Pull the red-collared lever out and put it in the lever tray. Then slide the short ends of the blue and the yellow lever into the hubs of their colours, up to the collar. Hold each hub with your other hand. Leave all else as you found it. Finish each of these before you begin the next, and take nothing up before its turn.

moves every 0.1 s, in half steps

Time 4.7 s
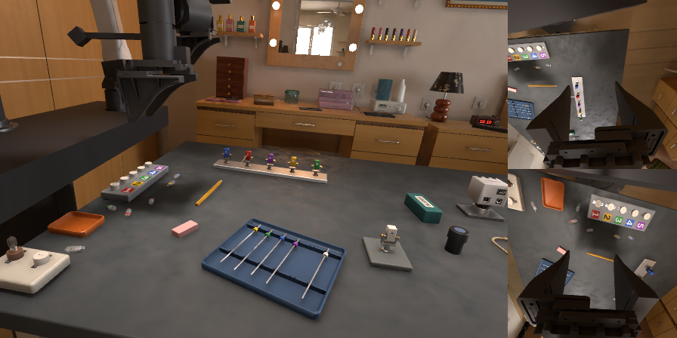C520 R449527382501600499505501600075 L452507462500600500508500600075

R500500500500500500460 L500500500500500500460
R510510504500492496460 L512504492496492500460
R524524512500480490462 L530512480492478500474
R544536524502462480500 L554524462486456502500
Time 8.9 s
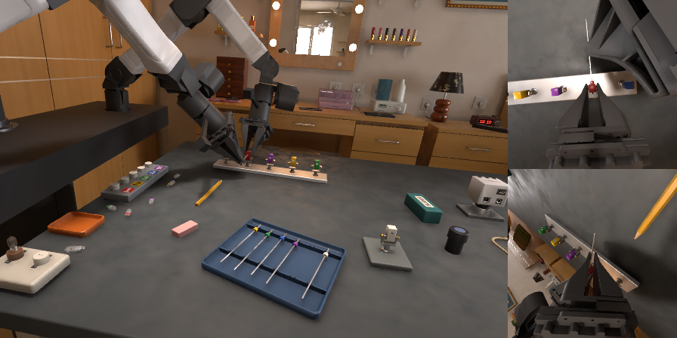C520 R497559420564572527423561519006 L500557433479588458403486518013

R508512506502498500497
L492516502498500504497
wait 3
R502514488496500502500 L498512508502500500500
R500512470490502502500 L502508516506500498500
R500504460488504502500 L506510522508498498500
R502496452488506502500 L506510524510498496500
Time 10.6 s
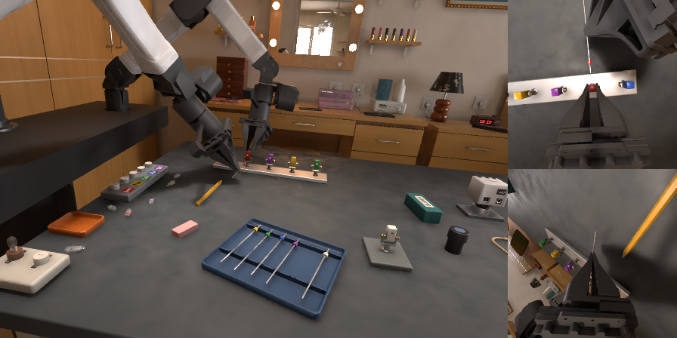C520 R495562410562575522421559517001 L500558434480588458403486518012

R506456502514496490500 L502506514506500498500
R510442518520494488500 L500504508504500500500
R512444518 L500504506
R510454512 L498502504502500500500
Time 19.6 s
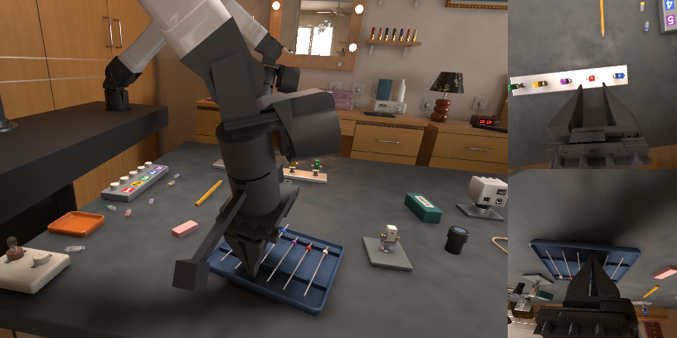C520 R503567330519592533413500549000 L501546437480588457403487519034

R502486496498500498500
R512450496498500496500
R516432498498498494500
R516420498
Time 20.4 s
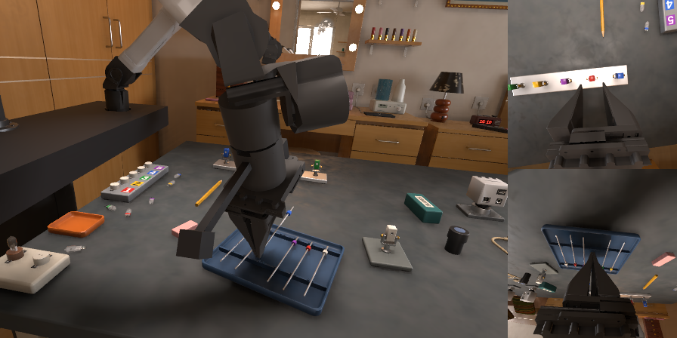C520 R504559330522592534413502549000 L501546437480588457403487519034

hold
R512458496
R516442498494500492500
R526424514486498482500
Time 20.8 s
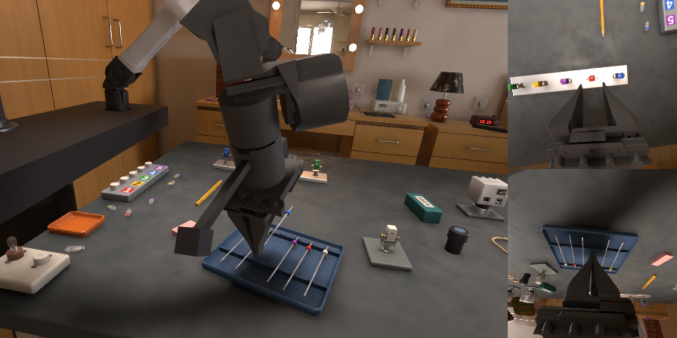C520 R504559330521592533413502549000 L501546437480588457403487518034

R536412540476496472500
R539422584466488458500
R533444626460484448500
R521462652459482440500
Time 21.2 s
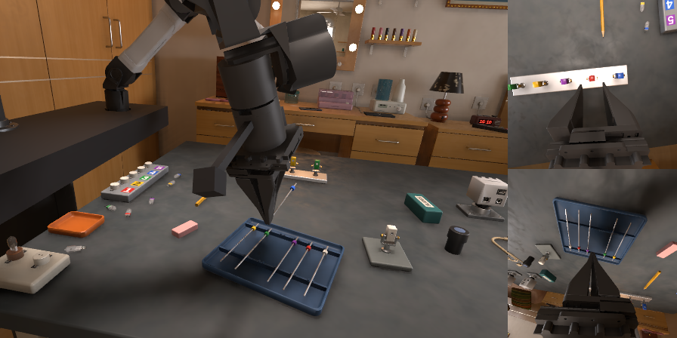C520 R507549339531592524411519542000 L501546437480588457403487518034

R503476658461484436500
R491478654467490432500
R487474650475494428500
R473488644483496426500 L508484506
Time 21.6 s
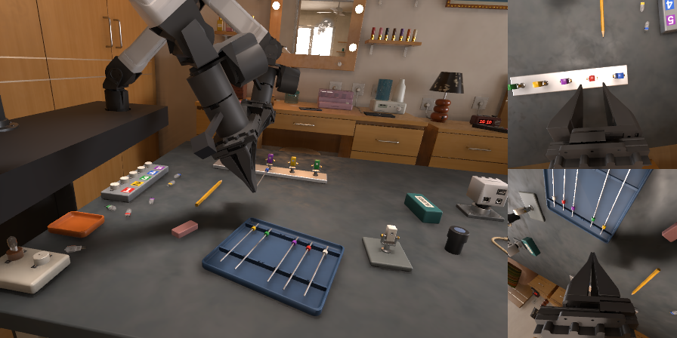C520 R502552365548587514413544523000 L501546437480588457403487518034

R457510634489498430500 L510484506500500492500
R433522621495500434500 L512486506498500486500
R415532607499500438500 L512486508494500478500
R407532585502502446500 L506488516492500466500
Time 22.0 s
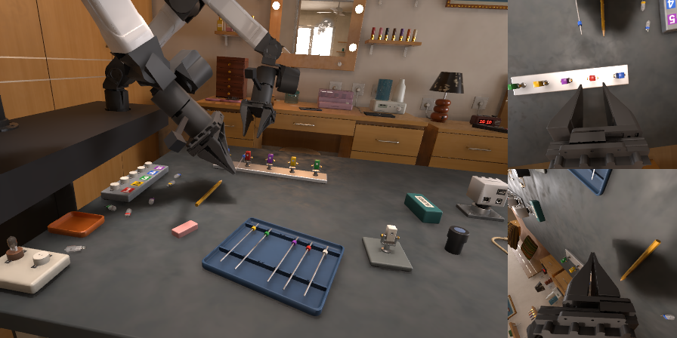C520 R490554387569571516428568514000 L501546437481588457402488519034

R415520569506502454500 L496486524490500458500
R437510557508502462500 L482486530490500452500
R460506546 L472486532490500448500
R486504544510506480500 L460488530492500446500
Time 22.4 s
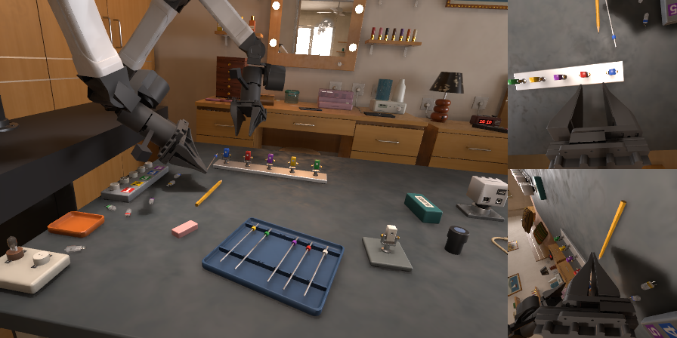C520 R478558397578560519438578510000 L496547440491589455402499518034

R504508540508506486500 L452492526492500448500
R512508536506506492500 L452494520494500452500
R514506528504504494500 L458496516494502458500
R508506516 L470494510496502466500
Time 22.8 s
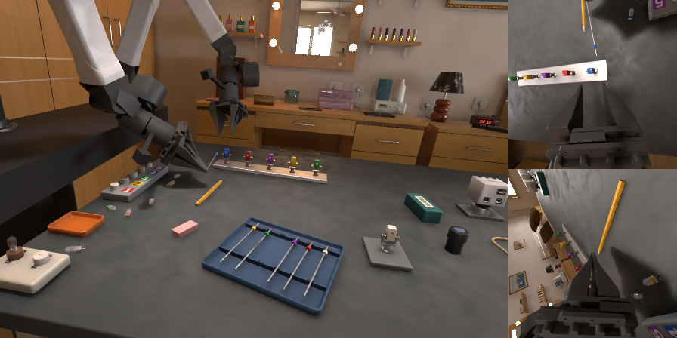C520 R477559403581555520442581512000 L484548444506587452402515516034

R502510506498504498500 L482494508
R500512500 L490492506498502478500
L494490504
L498490502
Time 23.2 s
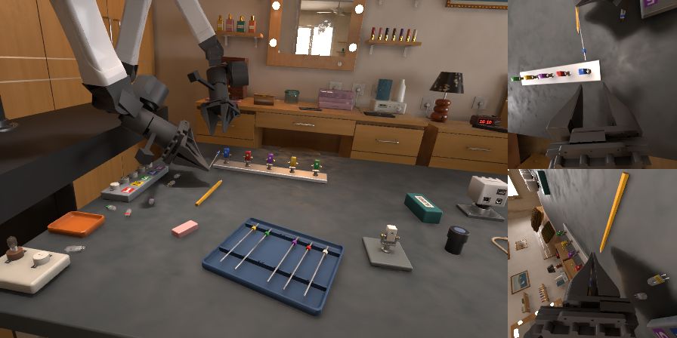C520 R478559404582554520443581513000 L479548445514586451404524516034

hold
hold
L506490502498500492500
L504492500498500496500
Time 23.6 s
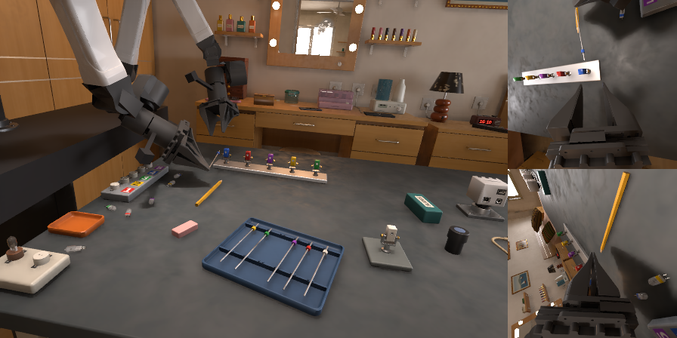C520 R478559404582554520443581513000 L478548446515586451405526516034

L496502496500498512500
L492514490502496530500
L498518480506496546500
L510522472511496558500
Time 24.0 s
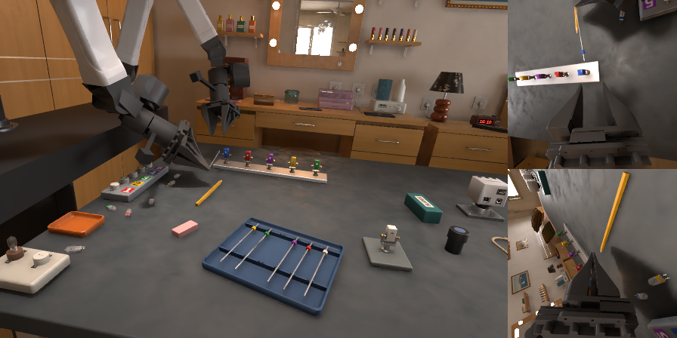C520 R478559404582554520443581513000 L479549444507587452403517516034

L516520462515498558500
L518516460516498552500
L512522464516498542500
L506530474514498534500
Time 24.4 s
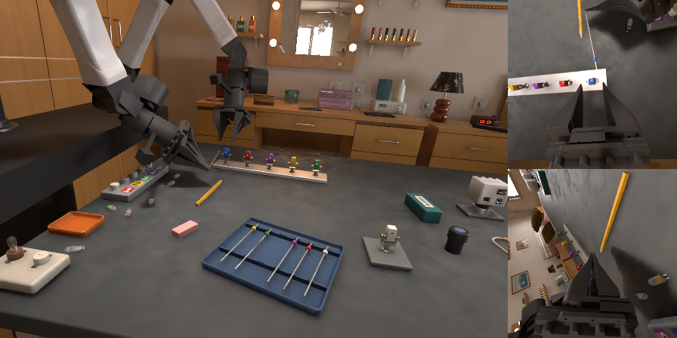C520 R478559404582554520443581513000 L485551438490590457402498518034

L498542486510498524500
L496550494506498516489
L494550500
L498544500504500504500
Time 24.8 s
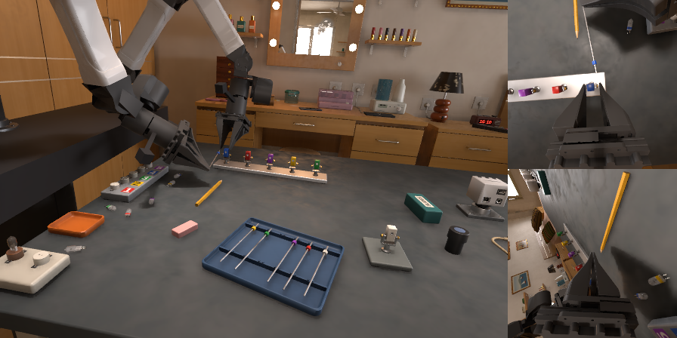C520 R478559404582554520443581513000 L484556436483589458402489517023

hold
hold
hold
hold
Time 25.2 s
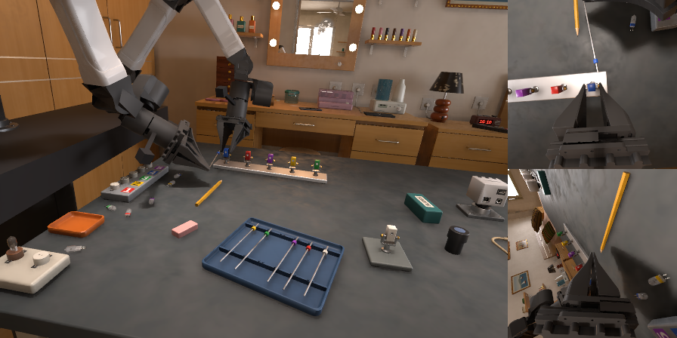C520 R478559404582554520443581513000 L485558437484590459402491517023

hold
hold
R494514494494508502500 L498510500502500502497
R492516490490512502500 L498504502502500500496
R490516490486516504500
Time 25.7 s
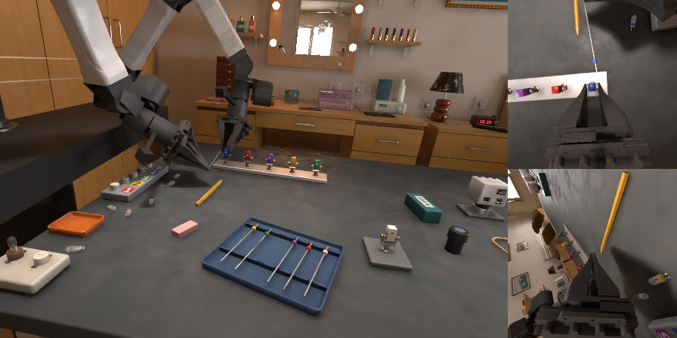C520 R478559405582554518443581514000 L485558437484590459402491517019

R490514492484520504500 L498504502502500500497
R492514494484520504500
R494512494484518502500 L498504502502500500497
R494512494488514502500
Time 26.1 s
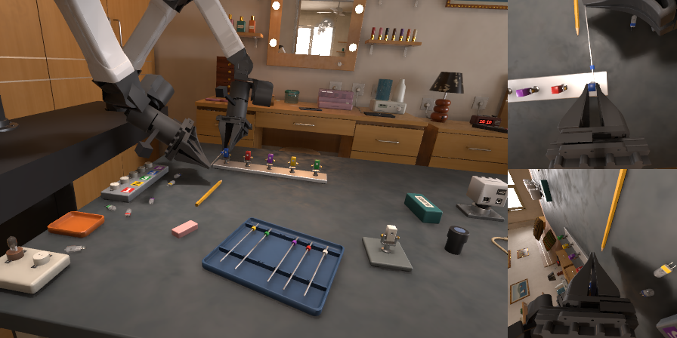C520 R478558406583555511444581515000 L485558437484590459402491517013

R494514492 L498504502502500500497
R494516492
hold
hold
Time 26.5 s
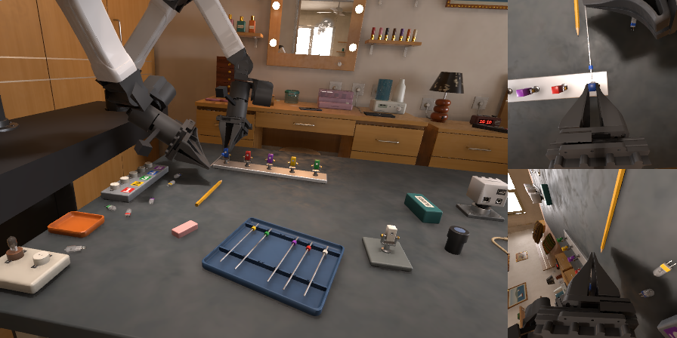C520 R478558406582556508443581515000 L485558437484590459402491517012

hold
R496510498496502498500
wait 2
R498512502
R500512504496500500500
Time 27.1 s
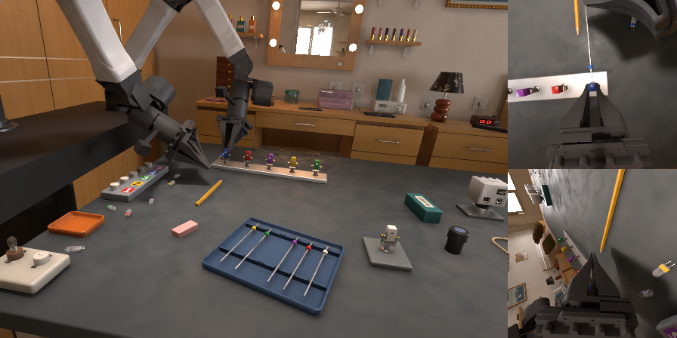C520 R478558406582556507443581515000 L485558437484590459402491517012

R502512508 L498504502
R502512510
hold
R500514506
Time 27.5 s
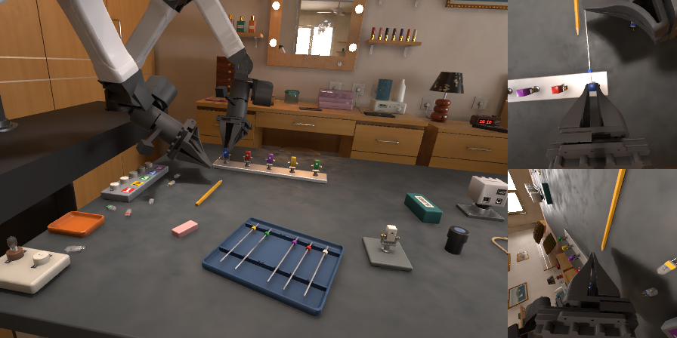C520 R478558407583556507444581516000 L485558437484590459402491517012

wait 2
R496514498
hold
R496510502496498500500
R496500516502496500500 L494500496498500502500
R494492530510492500500 L492498490496500502500
